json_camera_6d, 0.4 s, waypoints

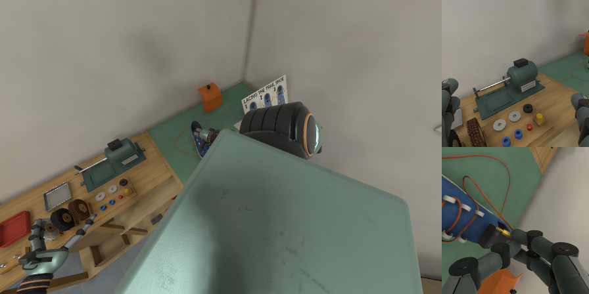R -131 -76 833, -59 -20 78, -67 -42 -62, 0, tips 0 -2 143, 12 3 145, -12 2 145. L -538 260 515, -19 -71 68, 97 -2 26, 126, tips 0 75 145, 12 -74 147, -12 -74 147. Base. Head -62 57. Camera 1649, 0 -54 -84
{"right": {"position": [-0.131, -0.076, 0.833], "rotation": [-0.454, 0.883, -0.117, -0.665, -0.423, -0.615], "gripper": 0.000, "thumb": [0.000, -0.002, 0.143], "index": [0.012, 0.003, 0.145], "middle": [-0.012, 0.002, 0.145]}, "left": {"position": [-0.538, 0.260, 0.515], "rotation": [0.167, -0.709, -0.685, 0.966, -0.019, 0.256], "gripper": 0.126, "thumb": [0.000, 0.075, 0.145], "index": [0.012, -0.074, 0.147], "middle": [-0.012, -0.074, 0.147]}, "base": [0.000, 0.000, 0.000], "head": [-1.089, 0.998]}

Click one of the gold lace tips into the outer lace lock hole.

{"right": {"position": [-0.124, -0.078, 0.839], "rotation": [-0.468, 0.875, -0.126, -0.659, -0.440, -0.610], "gripper": 0.000, "thumb": [0.000, 0.013, 0.134], "index": [0.012, -0.010, 0.139], "middle": [-0.012, -0.011, 0.139]}, "left": {"position": [-0.538, 0.260, 0.515], "rotation": [0.168, -0.708, -0.686, 0.966, -0.020, 0.257], "gripper": 0.126, "thumb": [0.000, 0.075, 0.145], "index": [0.012, -0.074, 0.147], "middle": [-0.012, -0.074, 0.147]}, "base": [0.000, 0.000, 0.000], "head": [-1.087, 0.999]}
